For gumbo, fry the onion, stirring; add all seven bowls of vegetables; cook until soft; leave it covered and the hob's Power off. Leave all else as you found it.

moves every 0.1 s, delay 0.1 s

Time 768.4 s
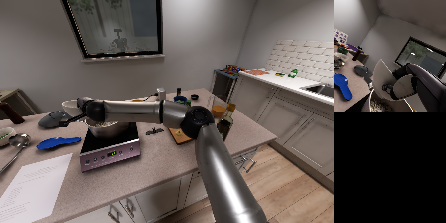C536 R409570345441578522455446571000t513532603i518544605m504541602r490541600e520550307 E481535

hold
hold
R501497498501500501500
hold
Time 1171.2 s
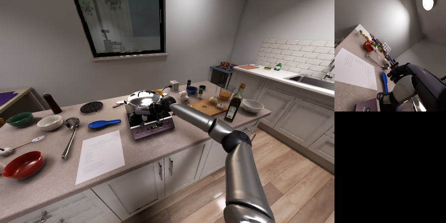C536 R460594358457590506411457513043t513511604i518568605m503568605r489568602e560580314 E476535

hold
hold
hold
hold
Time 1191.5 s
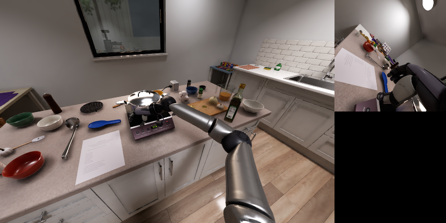C536 R460594358457590506411456513043t513511604i518568605m503568605r489568602e560580314 E476535

hold
hold
hold
hold
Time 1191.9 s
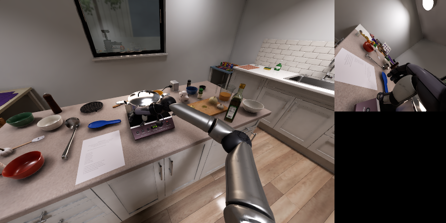C536 R460594358457590506411457513043t513511604i518568605m503568605r489568602e560580314 E476535

hold
hold
hold
hold
hold
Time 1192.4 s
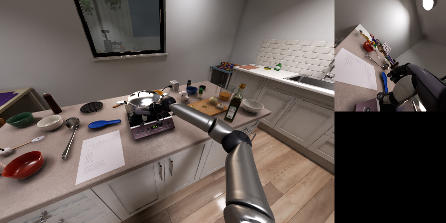C536 R460594358457590506411457513043t513511604i518568605m503568605r489568602e560580314 E476535

hold
hold
hold
hold
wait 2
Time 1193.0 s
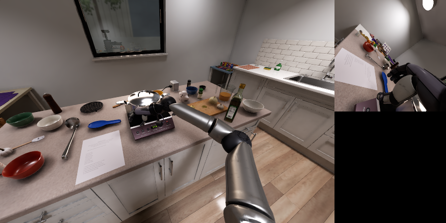C536 R460594358457590506411457513043t513511604i518568605m503568605r489568602e560580314 E476535

hold
hold
hold
hold
hold
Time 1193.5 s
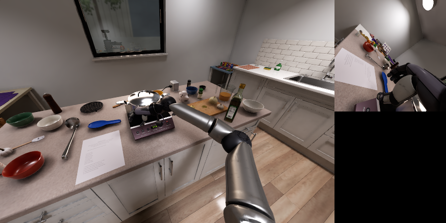C536 R460594358457590506411456513043t513511604i518568605m503568605r489568602e560580314 E476535

hold
hold
hold
hold
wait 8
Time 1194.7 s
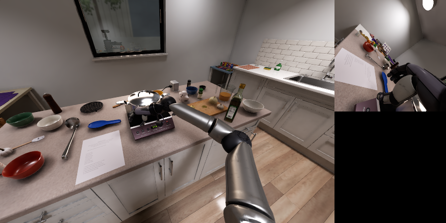C536 R460594358457590506411456513043t513511604i518568605m503568605r489568602e560580314 E476535

hold
hold
hold
hold
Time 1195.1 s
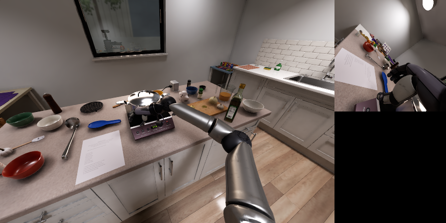C536 R460594358457590506411457513043t513511604i518568605m503568605r489568602e560580314 E476535

hold
hold
hold
hold
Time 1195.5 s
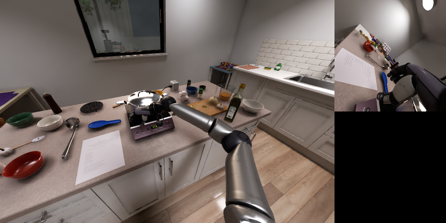C536 R460594358457590506411456513043t513511604i518568605m503568605r489568602e560580314 E476535

hold
hold
hold
hold
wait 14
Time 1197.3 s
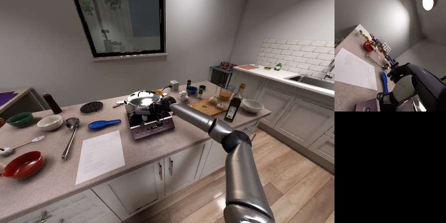C536 R460594358457590506411456513043t513511604i518568605m503568605r489568602e560580314 E476535

hold
hold
hold
hold
hold
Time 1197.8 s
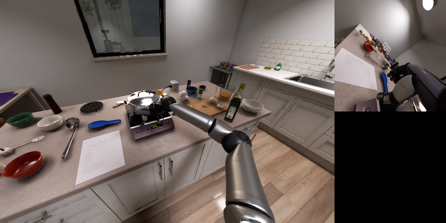C536 R460594358457590506411457513043t513511604i518568605m503568605r489568602e560580314 E476535

hold
hold
hold
hold
